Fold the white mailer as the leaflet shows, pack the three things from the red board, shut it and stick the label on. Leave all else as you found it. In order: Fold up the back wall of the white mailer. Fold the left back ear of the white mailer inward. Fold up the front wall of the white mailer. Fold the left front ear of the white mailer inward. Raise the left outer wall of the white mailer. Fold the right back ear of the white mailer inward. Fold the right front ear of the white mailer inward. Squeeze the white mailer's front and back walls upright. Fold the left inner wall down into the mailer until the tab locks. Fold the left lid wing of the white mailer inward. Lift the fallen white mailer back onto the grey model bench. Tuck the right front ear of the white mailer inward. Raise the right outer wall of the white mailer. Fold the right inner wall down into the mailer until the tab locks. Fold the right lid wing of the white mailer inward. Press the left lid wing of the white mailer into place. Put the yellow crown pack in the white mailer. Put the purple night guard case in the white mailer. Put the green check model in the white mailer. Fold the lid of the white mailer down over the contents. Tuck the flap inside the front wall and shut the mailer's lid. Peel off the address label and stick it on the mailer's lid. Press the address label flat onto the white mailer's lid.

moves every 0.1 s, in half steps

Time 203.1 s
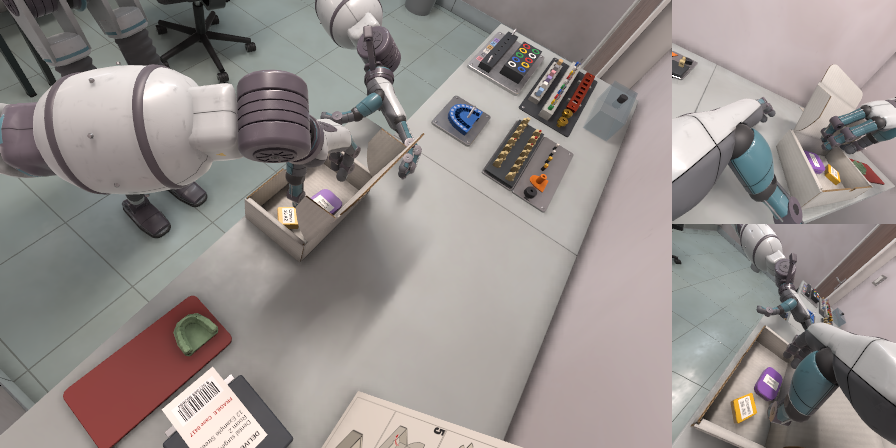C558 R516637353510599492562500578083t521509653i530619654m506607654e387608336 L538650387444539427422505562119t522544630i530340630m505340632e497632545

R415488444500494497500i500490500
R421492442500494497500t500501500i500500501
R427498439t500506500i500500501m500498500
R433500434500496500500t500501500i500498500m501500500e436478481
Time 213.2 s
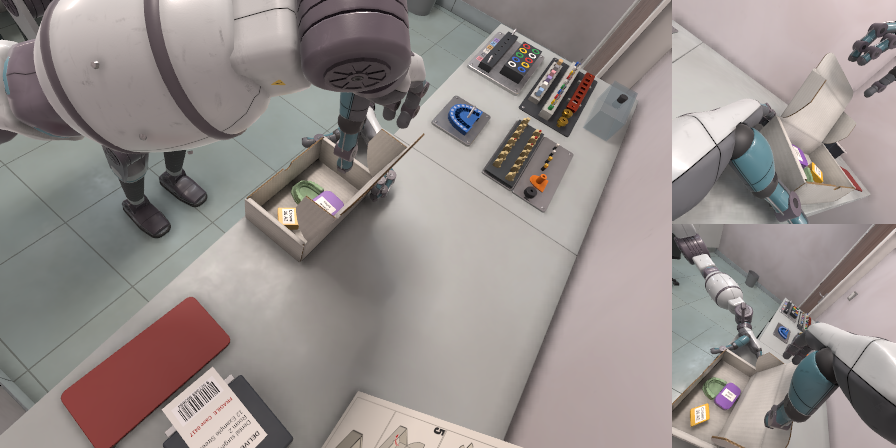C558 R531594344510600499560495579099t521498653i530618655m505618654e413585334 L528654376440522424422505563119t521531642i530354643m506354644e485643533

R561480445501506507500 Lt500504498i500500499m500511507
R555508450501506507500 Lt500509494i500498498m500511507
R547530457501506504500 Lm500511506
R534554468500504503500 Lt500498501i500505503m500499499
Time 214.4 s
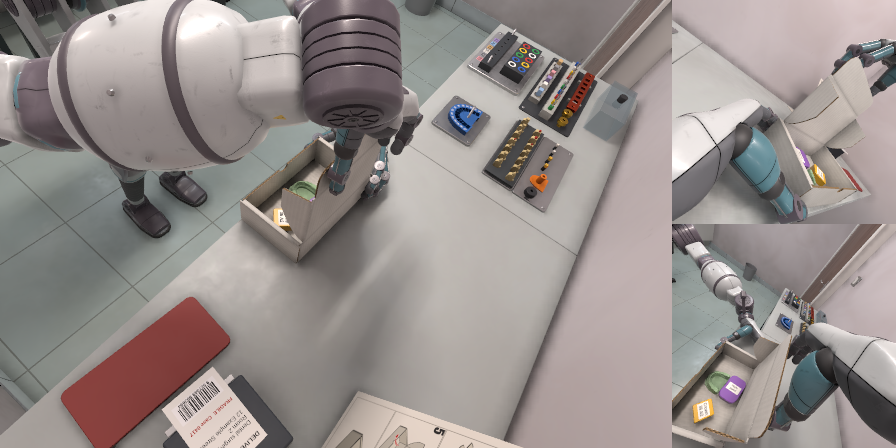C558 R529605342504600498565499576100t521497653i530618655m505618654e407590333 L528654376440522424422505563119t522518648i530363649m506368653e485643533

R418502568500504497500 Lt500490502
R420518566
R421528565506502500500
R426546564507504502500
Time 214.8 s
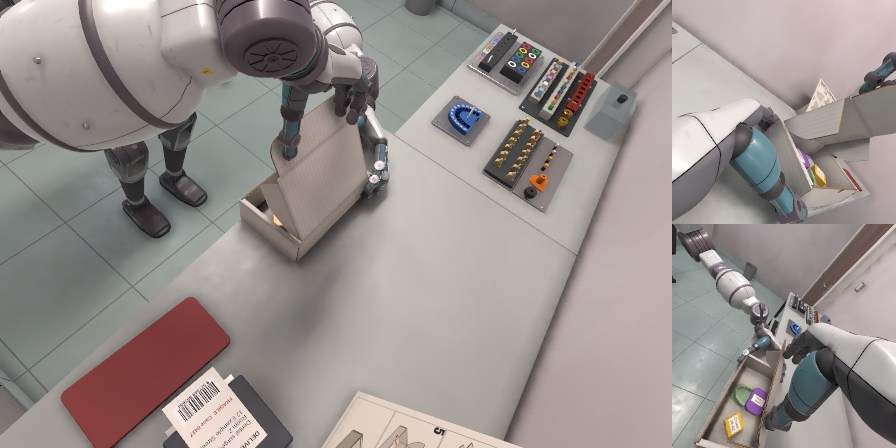C558 R510608358507600497567498575100t520497653i530618655m505618654e390598331 L528654376439522424423506563119t521518648i530365649m507368653e485643533

R430560560507504505500e426536503
R438576556508504506500
R445586550511502506500t503501500
R454604542512502508500
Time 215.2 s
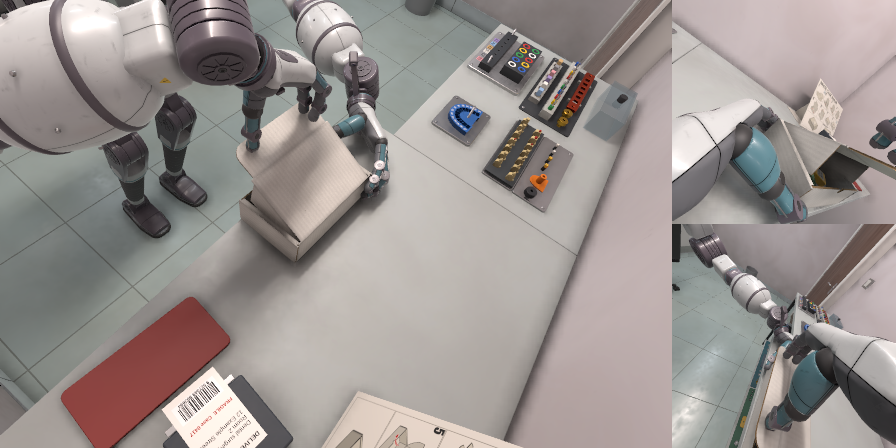C558 R496623370503600502569496573100t520498653i530618655m505618654e375607333 L528654376439522424423506563119t521518648i530365649m506368653e485643532

R471602530512504511500
R514568504511508525500
R553528478509510538500
R559510473504506529500
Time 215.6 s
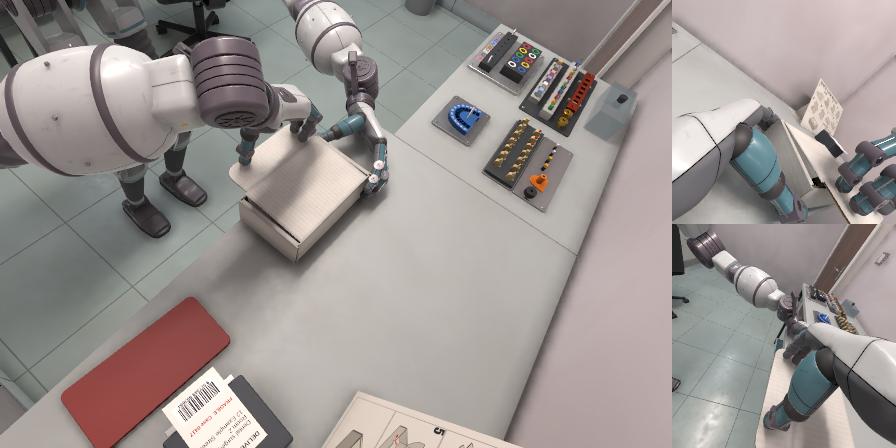C558 R497637372487599510572503569099t523498653i530618655m506618654e380611336 L528654376440522424422505563119t522518648i530364649m506368653e485643533

R537518482498502513500t499500500
R512514490 Lt500491501i499518505
hold
Rm498501501 Li500516505
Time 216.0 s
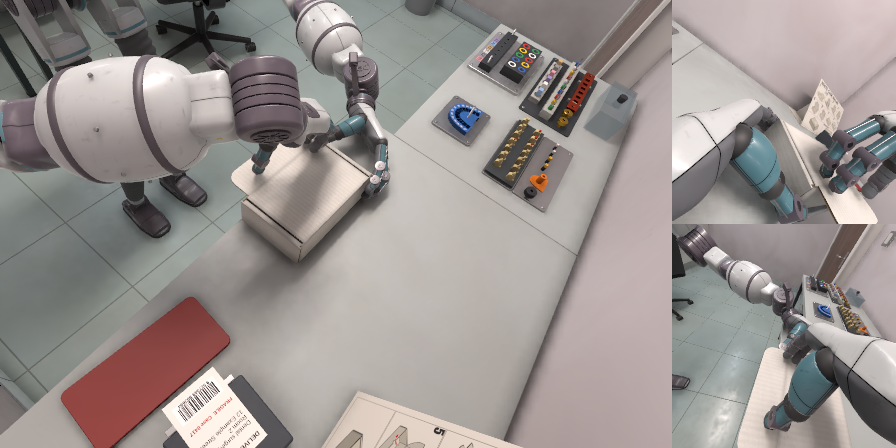C558 R501639370482598510572506569100t522498653i530618655m507618654e386610337 L528654376440522423422505563119t522518648i529364649m506368653e485643532

hold
Lt504493502i500513504m500507501
Rm498501502 Lt498497501i500504502m500502501
Lt499500500i499500500m500499500
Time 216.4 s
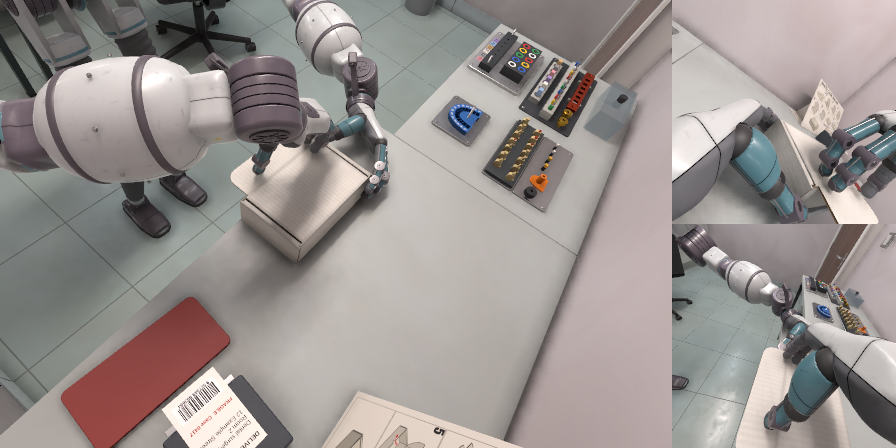C558 R502639370483598510572506569100t522498653i530618655m506618654e386610337 L528654376440522423422505563119t522519648i529364649m506368653e485643533

Lt500500499m500499499
Rm498501501 Lt500501499i500501500
Lt499501499i500501499m500499499
Lt505503499i501498498m500497498
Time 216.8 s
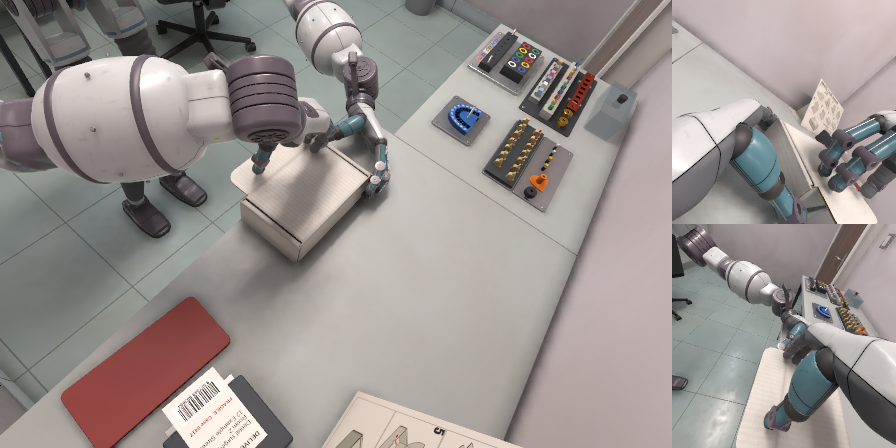C558 R501638370483598510572506569100t522498653i530618655m506618655e386610337 L528654376440522423422505563119t521521647i528362648m506366652e485643533

Lt504508496i501492494m500491494
Lt502508496i501491494m500489493
Rm499501500 Lt496505497i501494497
L504500502t497502498i501499500
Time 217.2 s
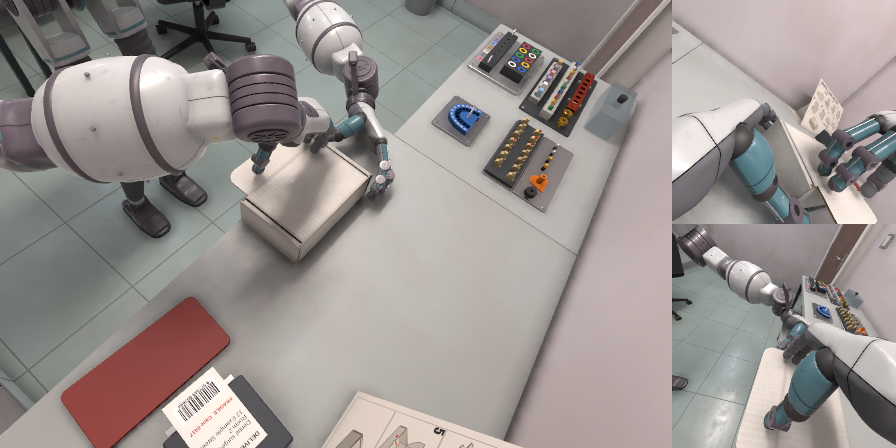C558 R501638370483598510572505569100t522498653i530618655m505618655e386610337 L528654376440522424422505563119t523529643i529353642m505355645e485643533

L514494517m500498499
L526480530i500501501e515486527
L529454528e530474532
L525432513503504497500t500499502m500502502e546464523
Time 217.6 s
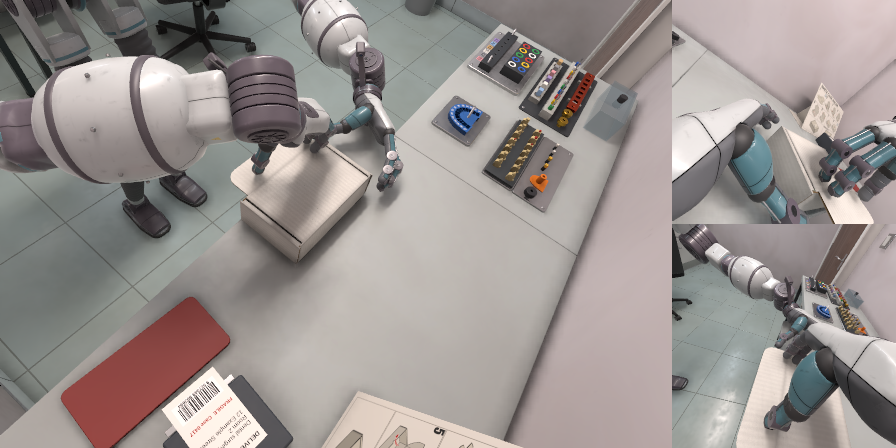C558 R501639370483598510572506569100t522498653i530618655m506618654e386610337 L532649381440523423422505563119t521530642i530354643m505354644e488640537

L518438487511520482500t500495504i500504503m500506504e575446489
L513460465524538466500t500491506i500507506m500509506e594430450
L508470451530548458500t500490506i500510507m500510506
L505476448533548456500i500511507m500510506
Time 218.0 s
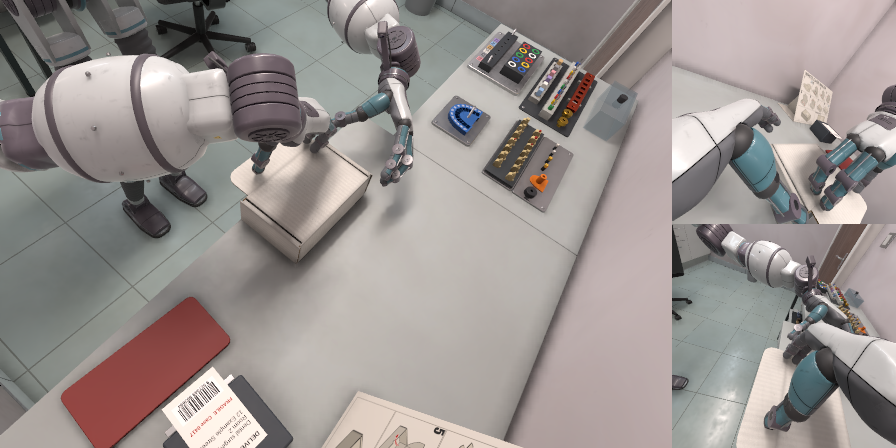C558 R501639370483598510573506569100t522498653i530618655m506618654e386610337 L534640376431545443440509580119t521522648i530360649m506363651e505627529

L504480446530546455500t500494503i500511505m500511504
L500480445529544454500t500494503m500505502
L496484443529542454500i500507502m500504500
L493486440526542454500t500495502m500503500
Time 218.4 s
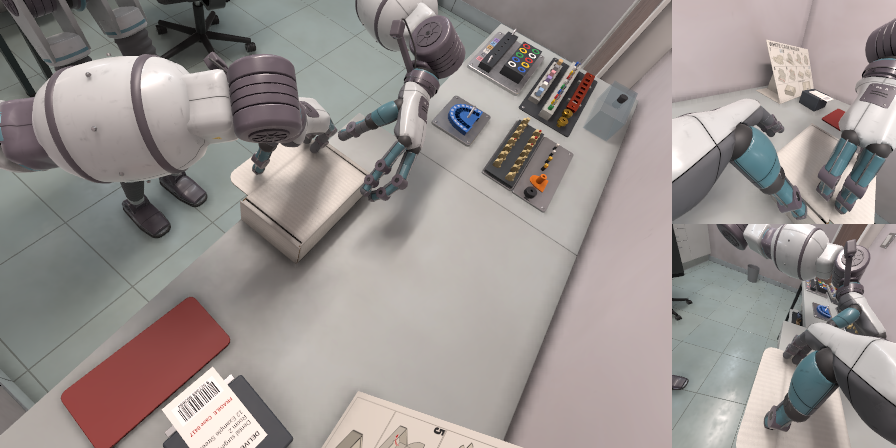C558 R501639370483598510572506569100t522498653i530618655m506618654e386610337 L534637366438575478472505596119t521515651i530377656m506372654e519610507

L490494443525542455500t500499500i500497499m500501500
L489498444525542455500t500494502i500498500m500502501
L487504448522542455500t500498500i500494498m500501500
L484510451519544455500t500494502i500497499m500502500e500436405
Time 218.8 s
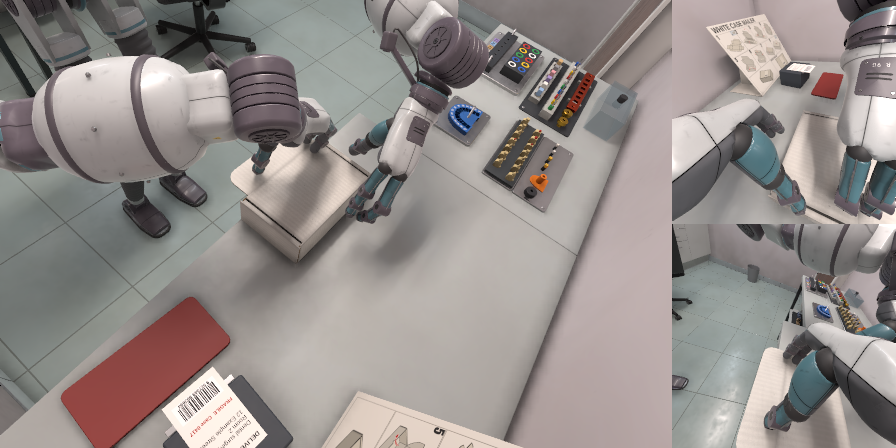C558 R501639370483598510572506569100t522498653i530618655m506618654e386610337 L533638356463593509503492600115t521510653i530376655m506374655e523596484

L483522459517546456500t500499500i500498499m501500500e494446416
L484528466513544460500m500499500
L487530482508528475500t500502500
Rm499500501 L490526498
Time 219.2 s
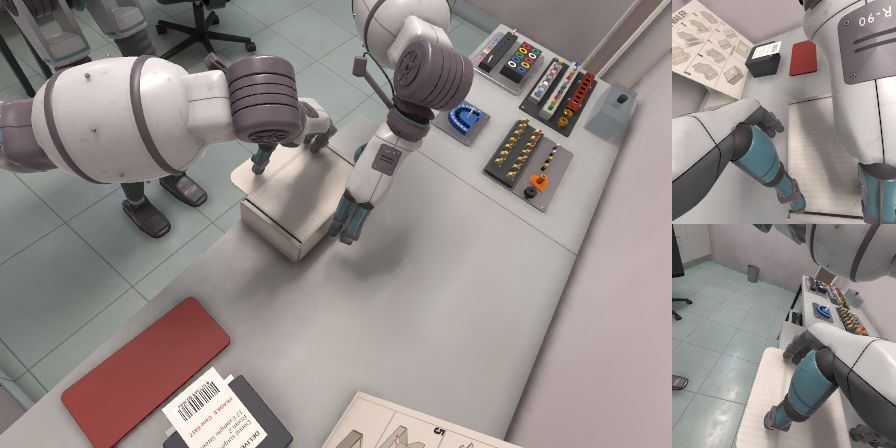C558 R501639370483598510572506569100t522498653i530618655m506619654e386610337 L531643350494597524527478594115t521509653i530375654m506374654e521588470

L492524507
L492522507
L497514503
Rm499501501 L498512501
